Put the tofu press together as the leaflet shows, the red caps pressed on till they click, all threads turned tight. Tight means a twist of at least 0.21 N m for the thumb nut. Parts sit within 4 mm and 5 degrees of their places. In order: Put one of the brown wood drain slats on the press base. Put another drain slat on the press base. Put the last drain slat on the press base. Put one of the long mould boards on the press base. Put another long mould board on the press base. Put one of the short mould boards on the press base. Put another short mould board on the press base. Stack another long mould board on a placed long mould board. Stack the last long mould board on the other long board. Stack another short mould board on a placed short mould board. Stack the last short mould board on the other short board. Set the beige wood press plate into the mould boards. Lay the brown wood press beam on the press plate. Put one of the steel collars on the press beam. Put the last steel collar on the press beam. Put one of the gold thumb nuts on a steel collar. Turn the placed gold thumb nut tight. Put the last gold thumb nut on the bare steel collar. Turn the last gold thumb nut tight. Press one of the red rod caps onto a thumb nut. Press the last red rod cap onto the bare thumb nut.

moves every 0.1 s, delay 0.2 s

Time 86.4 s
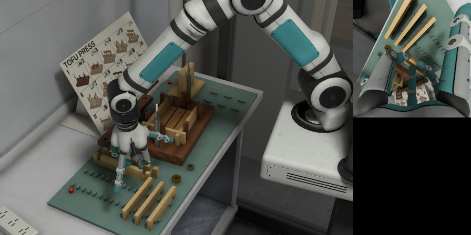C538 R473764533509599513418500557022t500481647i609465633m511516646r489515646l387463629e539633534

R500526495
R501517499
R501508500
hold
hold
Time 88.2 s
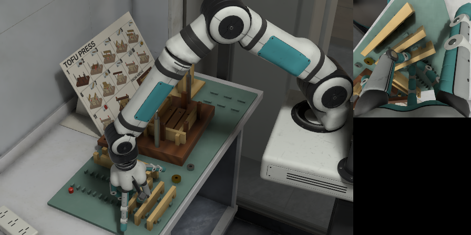C538 R472785527508599514412500547022t500481647i609465633m511516646r489515646l387463629e530643531

hold
hold
Rt500504500m498497500r501498500
Rt500505500m497496500r502496500
Rt500505500
Rt500505500m497496500r503496500
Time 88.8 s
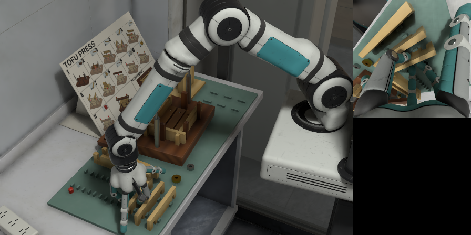C538 R472785527507599514412500547018t500484647i609465633m510514647r490514646l387463629e530644531

Rt500505500m497496500r503496500
Rt500500499m497496500r502498500
R501499500t500506496m497496497r503496497
Rt500516490i501499499m493489492r507489492l505502504
Rt500524484i498500501m489484486r511484487l506502505
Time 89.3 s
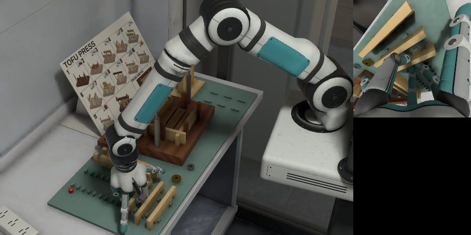C538 R472785527507599514412500547011t500486647i609465633m507511647r492511647l387463629e530644531

Rt500525482i495501504m489482485r512483486l506502505
R501492501t500524483i495502504m489482486l506502505
R501481501i496501503r511483487l506502505
R501466500i498501502l506502504
R501452500r510482487l506502504
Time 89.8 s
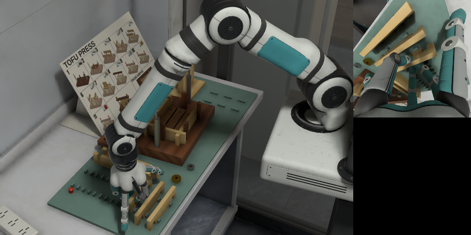C538 R472782527507599514412500547008t500488646i601467639m506510646r493510646l396466636e532642531

R501444500m490482487l506502504
R501441501l507502504
R502440502500499500500i499500501l507502504
R503440505500498499500l507502504
R505443511499495499500l506502503
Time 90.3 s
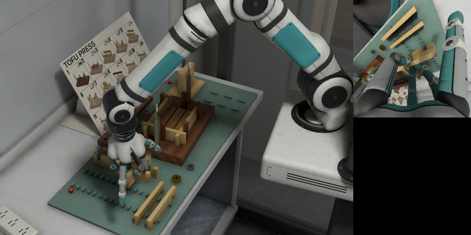C538 R472752527507599514411499546008t500488646i600467640m506510646r493510646l405469642e546627534

R509447521499491500500
R514457534499486500500
R519471545498480499500m491481487r509482487
R522485551498477499500
R523495554499475500500
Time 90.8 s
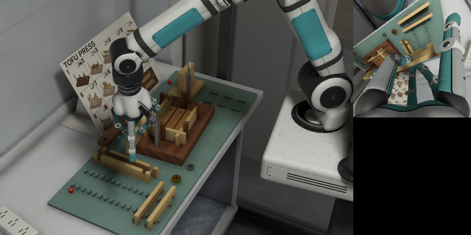C538 R477727541504599512403501525008t500488646i598468641m506510646r493510646l411471645e564616541

R523500555499474500500
R523501555499475500500
R523501555500475501500
R524501555501474501500
R524501556501474501500
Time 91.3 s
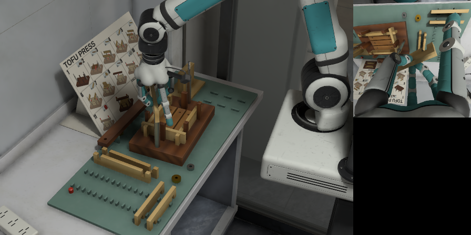C538 R490727571498600510402500478008t500488646i598468641m506510646r493510646l411471645e577612548

R523502556501475501500
R523501556501475501500i502500499m492480486r508481487
R523502556502475501500
R523504555502475501500
R523507554502475501500
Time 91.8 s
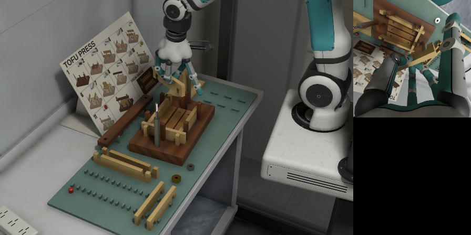C538 R502728602491599508424498435008t500488646i599468641m506510646r493510645l411471645e582611554

R521517551502477501500
R518531544503480501500
R514542533503485501500
R509549520502490501500
R505549510501495500500
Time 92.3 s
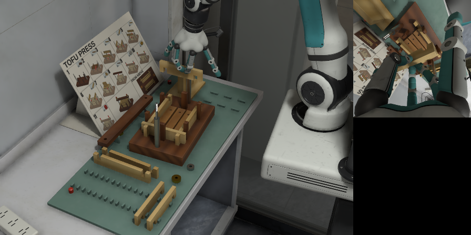C538 R512741627486599506456499410008t500488646i600468640m506510646r493510645l411471645e577615566

R502544504
R501534500
R501524499
R501513499
R500505499t500523484m493480486r507480487
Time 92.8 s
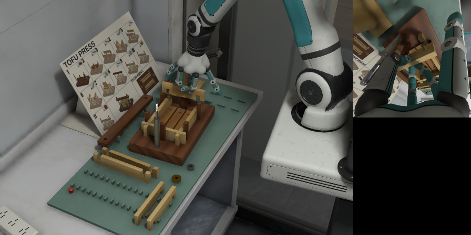C538 R514762629486599506460500408008t500488646i600468640m506510646r493510645l411471645e567622578

hold
R501499500
hold
R501500501501500501500
R501502502501500502500
R502503502501500502500
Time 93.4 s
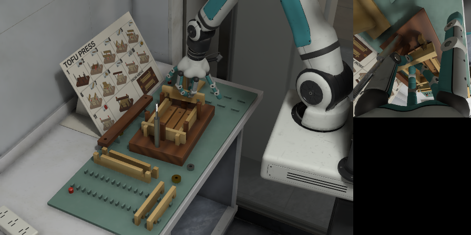C538 R513764629486599506460500408008t500488646i600468640m506510645r493510645l411471645e566623579

R502504502
R501503501500500500500
R500503500
R500503499
R501504499499500499500
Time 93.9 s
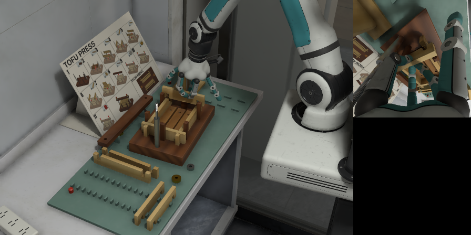C538 R513766630484599507460500408008t500488646i600468640m506510645r493510645l411471645e566624580

R501504500m494480487r506480487
R500504501500500499500
R500504500
R501504500
R501503500499500499500
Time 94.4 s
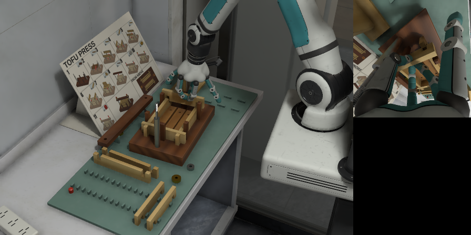C538 R513769630486599507460500408008t500488646i600468640m506509645r493509645l411471645e564626582

R501502500
R501502499
R500501500
R500501500
R502501500501500501500
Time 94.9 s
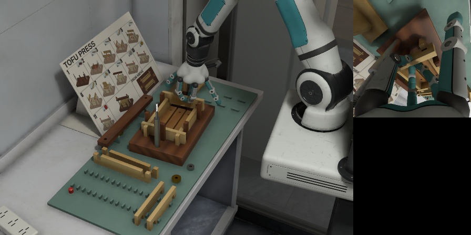C538 R513771630487599506460500408008t500488646i600468640m506509645r493509645l411471645e563627583

R503501499
R501501500
R500501501500500501500
R501502500t500524483m495480487r505480487
R503503499501500502500
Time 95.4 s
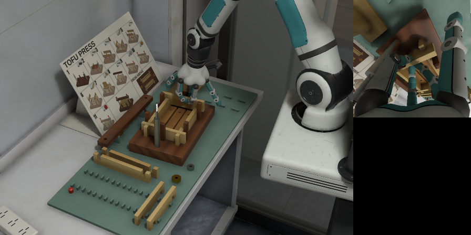C538 R513772630486599506460500408008t500488646i600468640m507509645r493509645l411471645e563627583

R502504499
R501504500
R500504500
R501503500
R501502500
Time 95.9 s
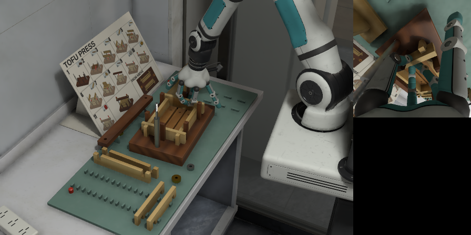C538 R514774630484598507460500408008t500488646i600468640m507509645r493509645l411471645e562628584

R501502500
hold
hold
Rt500522485m493483489r507484489
Rt500510494m498492496r502492496
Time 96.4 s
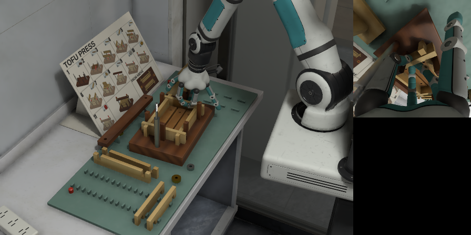C538 R514775630484598507460500408008t500488646i600468640m507509645r493509645l411471645e561628585

R501499500500501501500t500499500m501500500r499500500
hold
R501499500500500500500m501500500r499500500
Rt500500499m501500499r499500499
Rt500499499m501501499r499501499
R501497500t500498499m502502499r498502499
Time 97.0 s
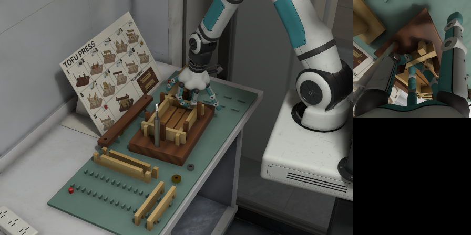C538 R514775630484598507459500409012t500486647i600468640m508511646r492511646l411471645e562628585

R501487500t500498500
R501474500
R500459499i505498496m501501501r499500501l491497495
R498447499499502500500i506498495m501501501r499501501l487496492
R494443497498507500500t500499500i506498495l487496492
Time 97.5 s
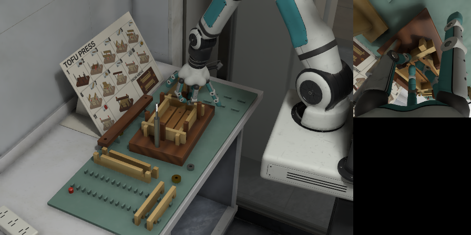C538 R514767630484598507459500409017t500483646i600468640m509513645r490513645l411471645e567623579

R487445496496513500500i508497493r500501501l488496492
R477456495493522501500i508497493l491497494
R470470494491529501500l492498494
R467486493490532500500l493498494
R467497493490532500500
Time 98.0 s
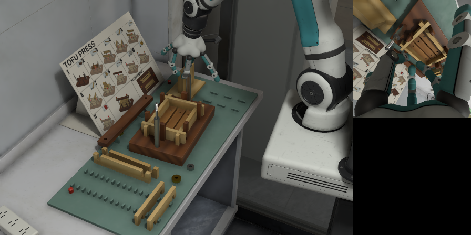C538 R506740628484599504437493423019t500482646i610464632m510514646r489514647l393465634e573617569

R467501493491532500500i501500499
R468501492491533500500
R470501490491533499500
R472501489491532499500
R475501488491532498500
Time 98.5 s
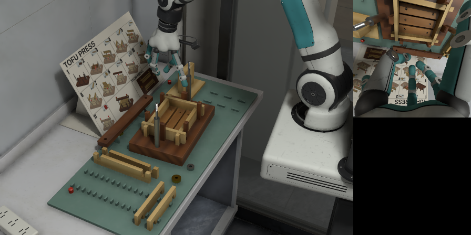C538 R487739624485599496404485477019t500482646i612464629m510514646r490514647l388464629e562622573

R478501486491532497500
R480501483491532497500
R482501481491532497500
R485501479491533496500
R488501477491532495500
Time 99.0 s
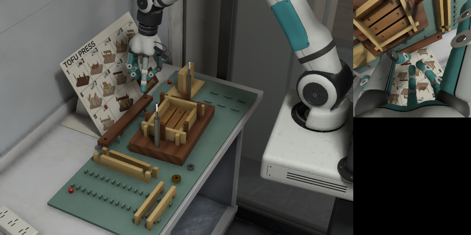C538 R474740616486598488408492539019t500482646i612464629m510514646r490514647l388464629e555627574

R491501475491532495500
R493501473491532494500
R496501471491532493500
R498502469491532493500
R500501468492531493500
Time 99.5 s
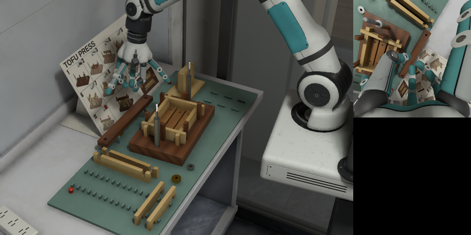C538 R467741602487597480448511585019t500482646i612464629m510514646r490514647l388464629e552628571

R502501467492531492500
R502503467491532491500
R501508467491531491500
R501522469492529491500
R502537471493526492500
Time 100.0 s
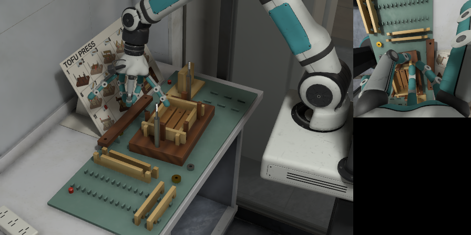C538 R467743584488595472508529595019t500482646i612464629m510514646r490514647l388464629e551626565

R502547480495519494500
R501551489497511497500
R501547496498505499500
R502539499
R502528500
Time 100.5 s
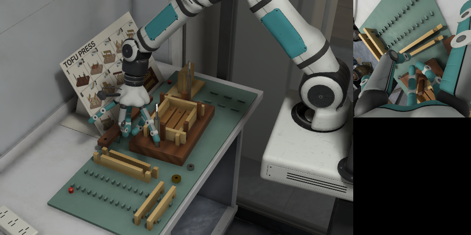C538 R467766572488594467545534582019t500482646i612464629m510514646r490514647l388464629e540636567

R501518500
R501508500
R501502501
hold
hold
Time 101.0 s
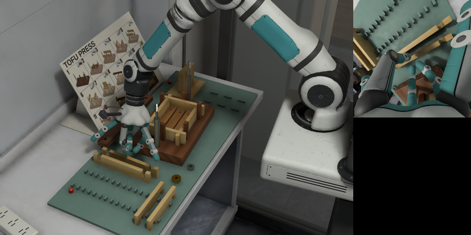C538 R467778572488594467545535582019t500482646i612464629m510514646r490514647l388464629e536641569

R501506500
R501513500
R502514500
R501509501
R501505501
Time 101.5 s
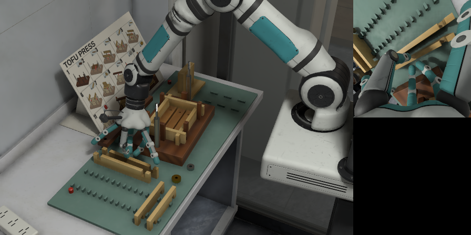C538 R467782572488594467545535582019t500482646i612464629m510514646r490514647l388464629e534644569

R501502501
R502500502
R503499503
R504499505
R504500506t500500501
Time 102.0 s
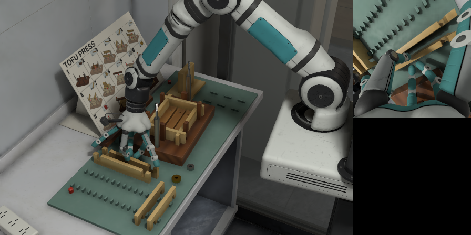C538 R467784572488594467545535582019t500482646i612464629m510514646r490514647l388464629e533645570

R503501504
R502503501
R501503499501500500500
R500503498
hold
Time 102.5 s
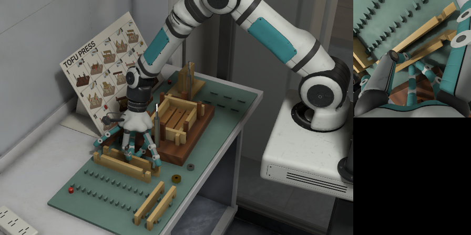C538 R468785574488594468545534582019t500482647i612464629m510514646r490514647l388464629e533645571

hold
hold
Rt500505500m499498501r502497500
Rt500506500m498497501r503496500
Rt500506499m497496500r503496499
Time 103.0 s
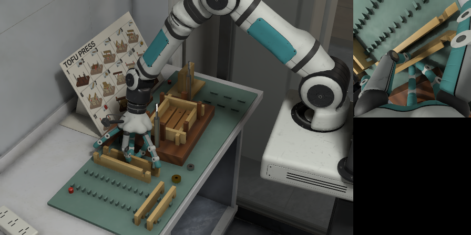C538 R468786573488594468545534582018t500483647i612464629m510514646r490514647l388464629e533646571

Rt500500499m496495500r503495500
Rt500501499m499498499r501499499
Rt500512494i498501502m495493495r505492495l502501502
Rt500522487i495502504m491487490r509487490l504501504
Rt500527481i494502505m488482485r512482485l506502505
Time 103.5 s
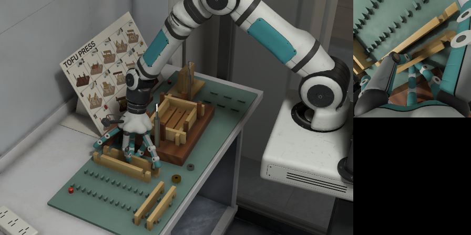C538 R468786573488594468545534582010t500486647i612464629m507510647r493511647l388464629e533646571

R501493501t500525482i494502505r512481485l506502505
R501481501t500524483i494502505l506502505
R501467502500501500500i494502505m489482486r510481486l506502505
R501454505500502499500i494502504l506502504
R500448514500505498500i493502504l506502504
